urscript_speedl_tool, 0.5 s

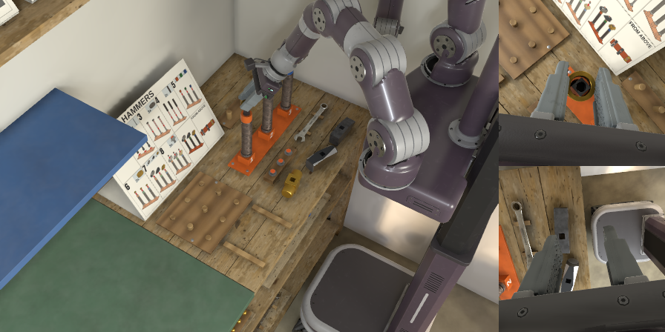R 400 1196 1292, 8 99 14, 89 -1 -46, 46. L -3 1176 1163, -59 81 -8, -14 0 99, 29. Base. Camera 1452, 1 79 62, 100 -1 0

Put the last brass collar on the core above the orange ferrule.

speedl(in_tool([0.000, 0.000, 0.000, 0.00, 0.00, 0.00]), a=5) # right
rq_move(130) # right
speedl(in_tool([-0.034, 0.000, 0.045, 0.01, 0.00, 0.00]), a=5) # left
rq_move(143) # left
set_base([0.000, 0.000, 0.000])
